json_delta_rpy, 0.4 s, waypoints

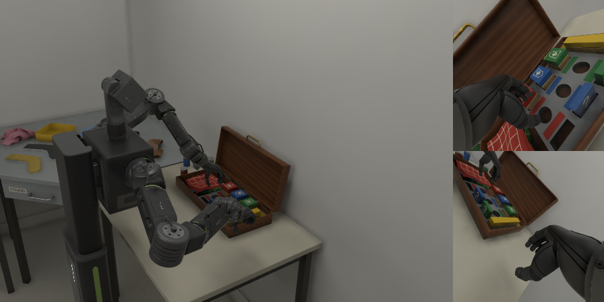R 371 -316 147, 19 9 -98, 89 41 21, 43, tips 12 12 104, 18 67 105, 3 68 105, -11 68 102, -24 69 92. L 490 57 110, 4 -2 -100, -95 30 -5, 37, tips 12 -15 104, 18 -64 105, 3 -65 105, -10 -65 102, -23 -66 92. Base. Camera -394 -1358 1048, 50 75 -42, 84 -55 2

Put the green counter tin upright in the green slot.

{"right": {"position": {"x": 0.0, "y": 0.3, "z": 0.3}, "thumb": {"thumb_x": 0.1, "thumb_y": 0.4, "thumb_z": 0.0}, "index": {"index_x": -0.1, "index_y": -0.2, "index_z": 0.0}, "middle": {"middle_x": 0.0, "middle_y": 0.1, "middle_z": 0.0}, "ring": {"ring_x": 0.0, "ring_y": -0.5, "ring_z": 0.0}}, "left": {"position": {"x": 37.1, "y": 114.0, "z": 6.6}, "rotation": {"roll": 0.3, "pitch": 0.3, "yaw": -8.3}, "grip": 0.52, "thumb": {"thumb_x": 0.2, "thumb_y": 3.1, "thumb_z": 0.0}, "index": {"index_x": 0.0, "index_y": -2.2, "index_z": 0.0}, "middle": {"middle_x": 0.0, "middle_y": -2.7, "middle_z": 0.0}, "ring": {"ring_x": 0.0, "ring_y": -2.2, "ring_z": 0.0}, "little": {"little_x": -0.1, "little_y": -3.2, "little_z": 0.0}}}
